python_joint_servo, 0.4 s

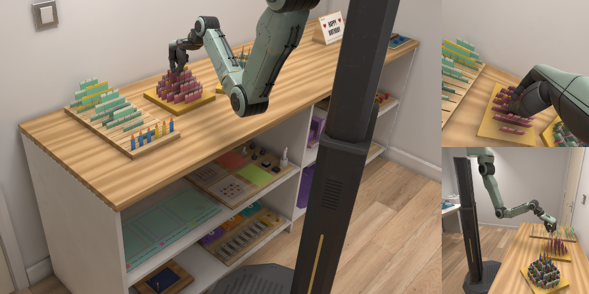R joints 42 17 101 11 -75 -5, 575 -362 163, 15 4 -99, 82 -56 10, 0, tips 19 43 149, 22 69 150, 8 52 90, -13 49 79. Torso joints 737. Base. Camera -168 1098 914, 29 -78 -56, -93 -37 4
arm.servo_j([0.737, 0.288, 1.759, 0.190, -1.315, -0.084])
arm.gripper.move(0.000)
arm.move_thumb(0.019, 0.043, 0.149)
arm.move_index(0.022, 0.069, 0.150)
arm.move_middle(0.008, 0.052, 0.090)
arm.move_ring(-0.013, 0.049, 0.079)
torso.move(0.737)
base.move(0.000, 0.000, 0.000)

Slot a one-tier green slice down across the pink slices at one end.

arm.servo_j([0.580, 0.169, 1.844, 0.134, -1.268, 0.079])
arm.move_index(0.021, 0.069, 0.150)
arm.move_ring(-0.014, 0.049, 0.079)
